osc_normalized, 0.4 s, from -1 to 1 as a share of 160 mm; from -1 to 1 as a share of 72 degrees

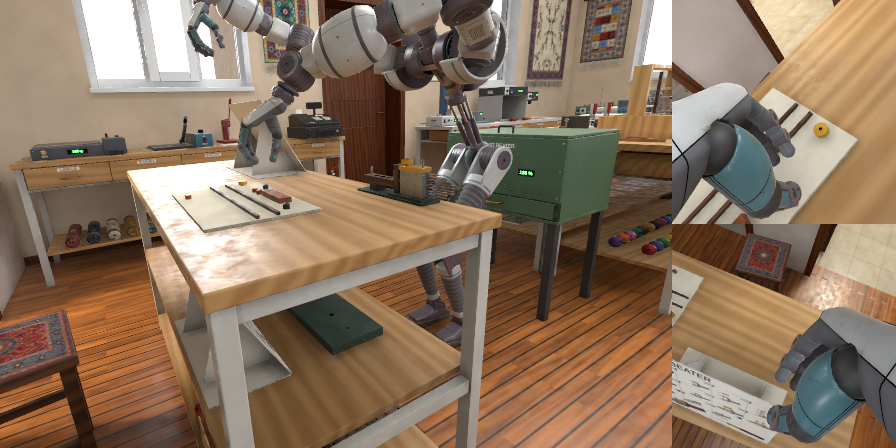R 853 -383 1298, -52 19 -84, 86 11 -50, 30, tips 21 33 153, 30 83 154, 6 83 154. L 842 179 918, -3 -1 -100, -96 28 2, 30, tips 22 -33 153, 33 -83 155, 9 -83 155. Camera 1108 1272 1034, -39 -88 -29, -91 42 -4

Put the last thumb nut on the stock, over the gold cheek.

[0.000, 0.000, 0.000, 0.000, 0.000, 0.000, 0.51, 0.000, 0.000, 0.000, 0.000, 0.000, 0.000, 0.000, 0.000, 0.000, 0.250, -0.325, -0.124, 0.005, -0.002, 0.179, 0.50, 0.000, 0.000, 0.000, 0.000, 0.000, 0.000, 0.000, 0.000, 0.000]
